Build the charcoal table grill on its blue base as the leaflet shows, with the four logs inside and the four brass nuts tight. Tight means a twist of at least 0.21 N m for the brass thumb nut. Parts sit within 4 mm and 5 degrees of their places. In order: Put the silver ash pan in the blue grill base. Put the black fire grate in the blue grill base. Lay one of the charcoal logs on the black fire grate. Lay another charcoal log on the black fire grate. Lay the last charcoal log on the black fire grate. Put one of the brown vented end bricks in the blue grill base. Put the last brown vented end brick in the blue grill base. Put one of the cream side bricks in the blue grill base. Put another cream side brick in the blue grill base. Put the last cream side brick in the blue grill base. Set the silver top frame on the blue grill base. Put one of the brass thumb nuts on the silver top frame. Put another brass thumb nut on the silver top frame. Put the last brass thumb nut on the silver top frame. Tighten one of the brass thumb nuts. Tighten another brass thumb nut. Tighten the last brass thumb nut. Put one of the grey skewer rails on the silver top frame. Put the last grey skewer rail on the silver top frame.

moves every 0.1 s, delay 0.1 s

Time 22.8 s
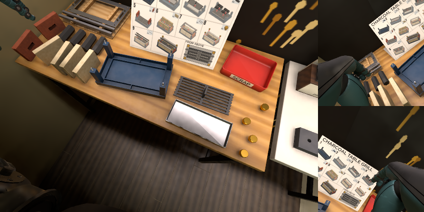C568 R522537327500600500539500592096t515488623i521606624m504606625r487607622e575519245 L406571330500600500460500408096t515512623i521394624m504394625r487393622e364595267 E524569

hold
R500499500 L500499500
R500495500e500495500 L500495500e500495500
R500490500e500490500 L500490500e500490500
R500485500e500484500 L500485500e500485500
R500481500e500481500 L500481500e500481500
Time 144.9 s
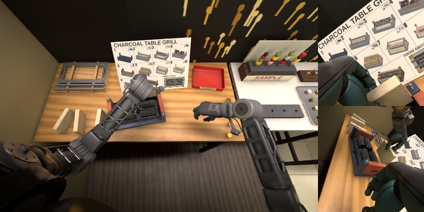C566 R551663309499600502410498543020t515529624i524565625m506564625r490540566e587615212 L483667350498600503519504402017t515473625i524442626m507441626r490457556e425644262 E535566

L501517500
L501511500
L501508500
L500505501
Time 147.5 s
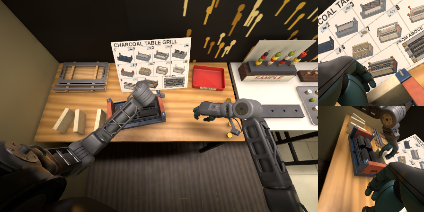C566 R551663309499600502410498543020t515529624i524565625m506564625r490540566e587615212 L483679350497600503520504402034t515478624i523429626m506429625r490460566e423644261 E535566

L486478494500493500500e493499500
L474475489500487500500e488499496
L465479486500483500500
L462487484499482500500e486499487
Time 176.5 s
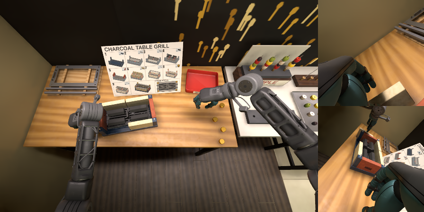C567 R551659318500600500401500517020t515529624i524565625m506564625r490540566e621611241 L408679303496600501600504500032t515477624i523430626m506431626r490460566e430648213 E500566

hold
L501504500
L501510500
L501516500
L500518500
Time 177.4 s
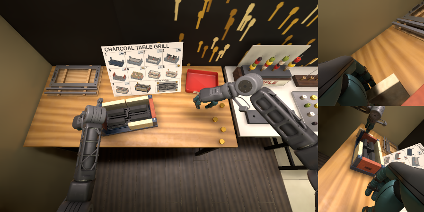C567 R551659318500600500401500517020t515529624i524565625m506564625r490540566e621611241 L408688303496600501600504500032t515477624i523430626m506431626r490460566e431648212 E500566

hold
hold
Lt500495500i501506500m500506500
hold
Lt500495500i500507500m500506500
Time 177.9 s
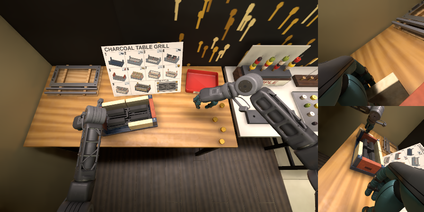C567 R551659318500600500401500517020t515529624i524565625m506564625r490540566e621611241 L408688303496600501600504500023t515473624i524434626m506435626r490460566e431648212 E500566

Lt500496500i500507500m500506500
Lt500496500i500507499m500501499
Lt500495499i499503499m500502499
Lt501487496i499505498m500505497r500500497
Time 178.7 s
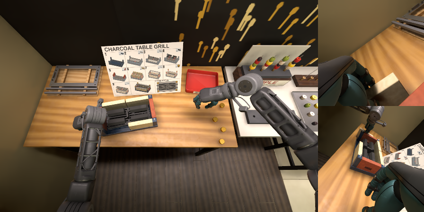C567 R551659318500600500401500517020t515529624i524565625m506564625r490540566e621611241 L408688303496600501600504500017t515470624i524438625m506438625r490460563e431648212 E500566

Lr500500497
L500499500m500510496r500499497
L500498500
L500494500t502480493r500499498
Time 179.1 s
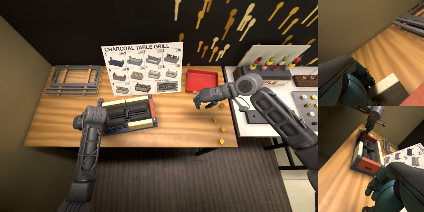C567 R551659318500600500401500517020t515529624i524565625m506564625r490540566e621611241 L409688303496600501600504500017t515470624i524439625m506438625r490459558e431648212 E500566

L500490500
L499479501r500499498e495499503
L499467501e494499506
L499453501e494498510
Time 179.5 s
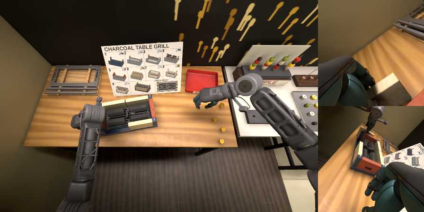C567 R551659318500600500401500517020t515529624i524565625m506564625r490540566e621611241 L408680303496600501600504500017t515470624i524439625m506438625r490458556e430648213 E500566

L500446501e495497514
L502445501500503500500e494497515
L507450500500507499500e498498512
L512462498499512500500e503500505
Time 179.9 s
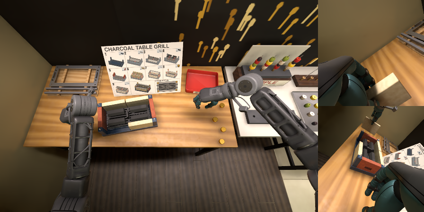C567 R551659318500600500401500517020t515529624i524565625m506564625r490540566e621611241 L410658303497600501600503495017t515470624i524438625m506438625r490458556e428647218 E500566

L516476498499516500500
L517487498499519500500
L517492498500520500500
L518495498500519500500
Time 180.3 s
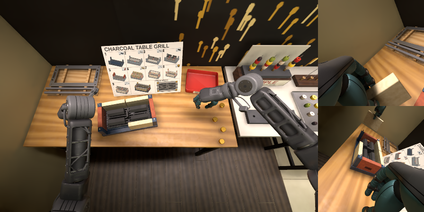C567 R551659318500600500401500517020t515529624i524565625m506564625r490540566e621611241 L416651302497600501595504470017t515470624i524438625m506438625r490458556e427647215 E500566

L518497498500519500500
L518497499500519500500
L518498498500519500500
L518499498500519499500
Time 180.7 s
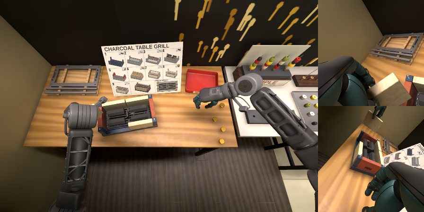C567 R551659318500600500401500517020t515529624i524565625m506564625r490540566e621611241 L424650301497600502583504445017t515470624i524439625m506438625r490458556e425648210 E500566

L518500498500520499500
L517500498500520500500e487498488
L517499498501519500500e486497489
L518500498500519499500e488497490
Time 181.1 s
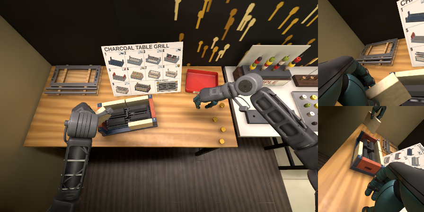C567 R551659318500600500401500517020t515529624i524565625m506564625r490540566e621611241 L432651300498600503564504423017t515470624i524439625m506438625r490458556e420647205 E500566

L518501498500519499500e489498491
L517503498500519500500
L517504498500519500500
L518506499500519500500
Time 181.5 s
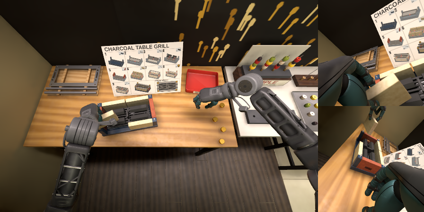C567 R551659318500600500401500517020t515529624i524565625m506564625r490540566e621611241 L439652300499600504540504409017t515470624i524439625m506438625r490458556e415646201 E500566

L517509498500518499500
L513512498500514499500
L508513499500509500500
L504511500500505500500
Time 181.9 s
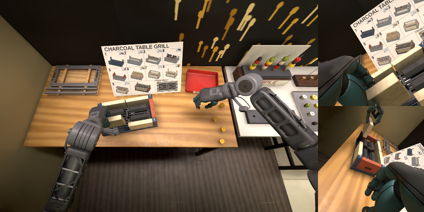C567 R551659318500600500401500517020t515529624i524565625m506564625r490540566e621611241 L445657299500600504521504402017t515470624i524439625m506438625r490458556e412644198 E500566

hold
hold
hold
hold
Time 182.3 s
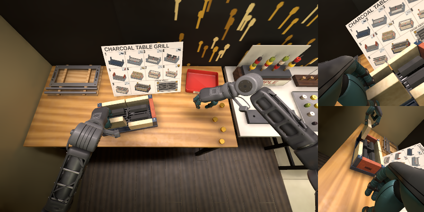C567 R551659318500600500401500517020t515529624i524565625m506564625r490540566e621611241 L446659299500600504519504402017t515470624i524439625m506438625r490458556e411644197 E500566

L500504501
L501509501
L501512500
L500513500
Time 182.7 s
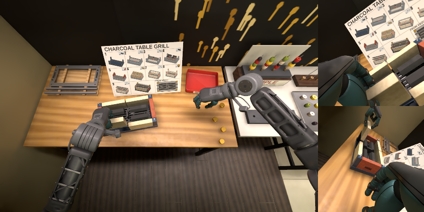C567 R551659318500600500401500517020t515529624i524565625m506564625r490540566e621611241 L446662299500600504519504402017t515470624i524439625m506438625r490458556e412644196 E500566

L499517501500499501500
L499521501
R500500500 L499524501500500501500
L498525500
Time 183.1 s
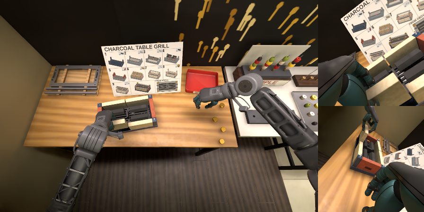C567 R551659318500600500401500517020t515529624i524565625m506564625r490540566e621611241 L446671299499600504519504402017t515470624i524439625m506438625r490458556e412644193 E500566

L499520500e497498496
L500514500
L499509501
L500507500
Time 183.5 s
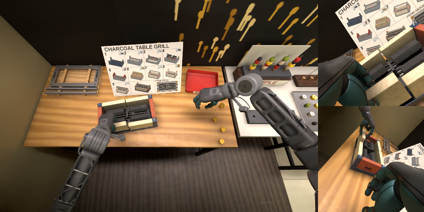C567 R551659318500600500401500517020t515529624i524565625m506564625r490540566e621611241 L445679300499600504519504402017t515470624i524439625m506438625r490458556e411644192 E500566

L500503499
L500502498
L500503498
L500506499
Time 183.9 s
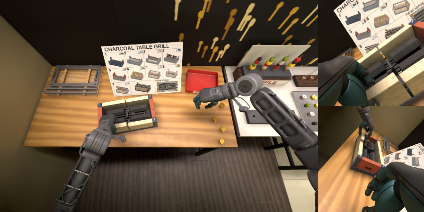C567 R551659318500600500401500517020t515529624i524565625m506564625r490540566e621611241 L445681299499600504519504402017t515470624i524439625m506438625r490458556e412643191 E500566

L500507501
L501507501
L501504501
hold
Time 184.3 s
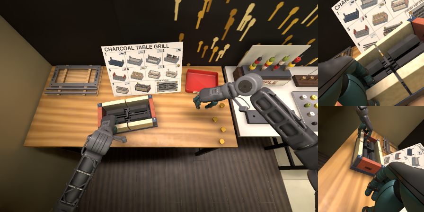C567 R551659318500600500401500517020t515529624i524565625m506564625r490540566e621611241 L446684299499600504519504402017t515470624i524439625m506438625r490458556e412644191 E500566

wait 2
Lt501490497i499505498m500505498
Lt501500500i500501500m500501500
Lt500502500i500498500m500498500
L500500500t500503500i500496500m500496500
Lt500506500i500492500m500492500r500501502
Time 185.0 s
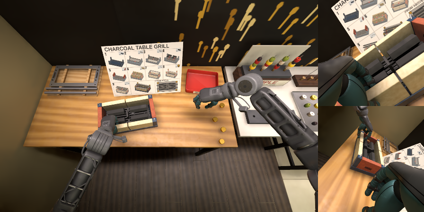C567 R551659318500600500401500517020t515529624i524565625m506564625r490540566e621611241 L446684299499600504519504402022t515473624i524436626m507436626r490458556e412644191 E500566

Lm500494500r500501505
Lt500502500i500496500r500502506
Lr500501506
Lt500499500r500500505
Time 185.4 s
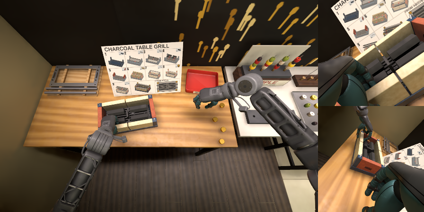C567 R551659318500600500401500517020t515529624i524565625m506564625r490540566e621611241 L446684299499600504519504402032t515477624i524430626m507430626r490460563e412644191 E500566

Li500501500r500500503
L500495500
L500488500
L499476500
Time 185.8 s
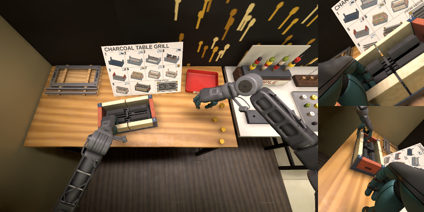C567 R551659318500600500401500517020t515529624i524565625m506564625r490540566e621611241 L446683299499600504519504402031t515477624i524430626m507430626r490460566e412644191 E500566

L499463500
L500460500
L501469500
L500482500
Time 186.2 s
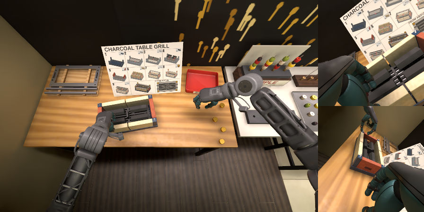C567 R551659318500600500401500517020t515529624i524565625m506564625r490540566e621611241 L446669299499600504519504402031t515477624i524431626m507430626r490460566e412644193 E500566

hold
hold
hold
B500502497
B500505490
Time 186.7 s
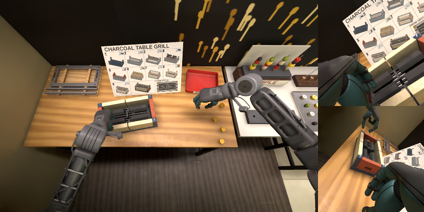C567 R551659318500600500401500517020t515529624i524565625m506564625r490540566e621611241 L445666299499600504519504402031t515477624i524431626m507430626r490460566e411644195 E500566

B500511479
B499517468
B499523457
B499528448
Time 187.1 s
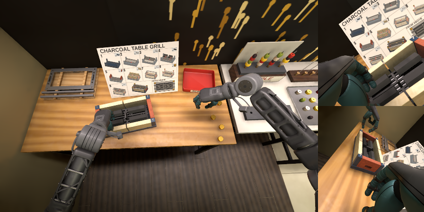C567 R553659316500600500402500520020t515529624i524565625m506564625r490540566e620611235 L446666300499600504516504401031t515477624i524431626m507430626r490460566e408644199 E500566

L500499501 B497532439
B495537432
B493540426
B491542422
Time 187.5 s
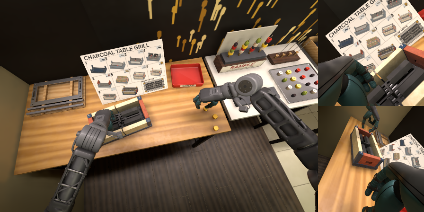C566 R553659317500600500402500520020t515529624i524565625m506564625r490540566e620611237 L447666302499600503516504401031t515477624i524431626m507430626r490460566e409644199 E500566

B488543419
B484543418
B482542419
B481540422
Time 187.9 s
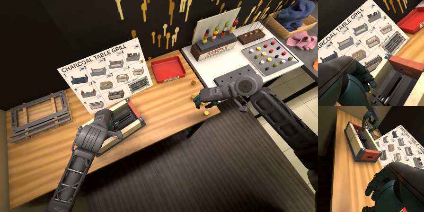C565 R554658314499600500403499524020t515529624i524565625m506564625r490540566e617611227 L447665303499600503512504401031t515477624i524431626m507430626r490460566e404644204 E500566

B480536426
B479532430
B480527437
B481523445
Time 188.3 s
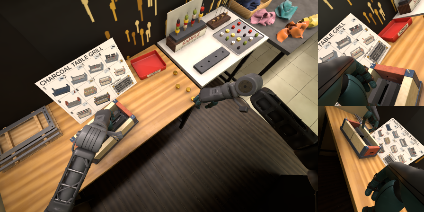C566 R556653319499600500402499520020t515529624i524565625m506564625r490540566e623605240 L449660303499600503517504401031t515477624i524431626m507430626r490460566e413638200 E500566

B484518455
B487513465
B491509476
B495505486
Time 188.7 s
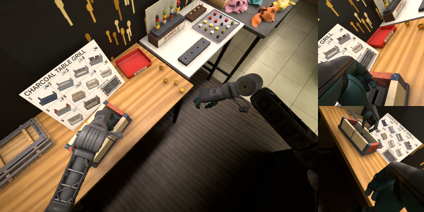C566 R555657318499600500402499519020t515529624i524565625m506564625r490540566e623609238 L449664301499600504517504402031t515477624i524431626m507430626r490460566e412642198 E500566

hold
hold
hold
hold
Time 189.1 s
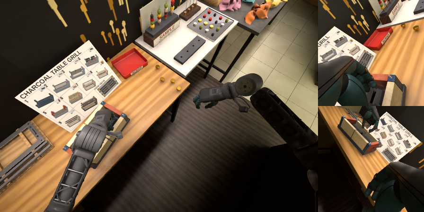C567 R550659318500600500401500517020t515529624i524565625m506564625r490540566e620611240 L445666299499600504519504402031t515477624i524431626m507430626r490460566e410644195 E500566

hold
E501500
E517500
E546500
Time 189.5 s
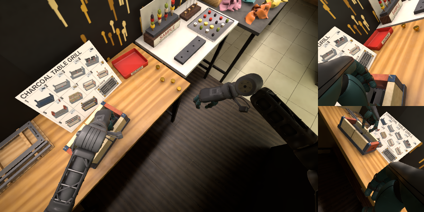C567 R551659318500600500401500517020t515529624i524565625m506564625r490540566e620611240 L445666299499600504519504402031t515477624i524431626m507430626r490460566e410644195 E501566

E582500
E612500
E629500
E629500
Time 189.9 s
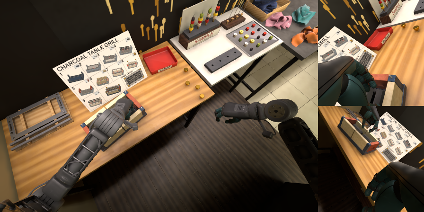C566 R571654306500600500410500543020t515529624i524565625m506564625r490540566e617606212 L464661317500600504491504400031t515477624i524431626m507430626r490460566e403639226 E524566

E613500
E582500
hold
hold
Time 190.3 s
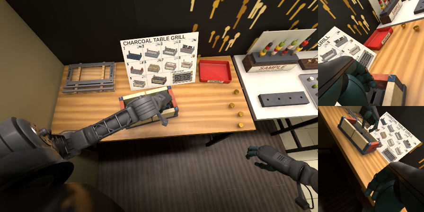C566 R593658260500600500441500581020t515529624i524565625m506564625r490540566e589610155 L504665320502600503445504416031t515477624i524431626m507430626r490460566e407643269 E547566

hold
hold
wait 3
L494500504499499501500t500498500i500502500m500502500
L486500509498498501500t500492499i499505499m500505499r500500499
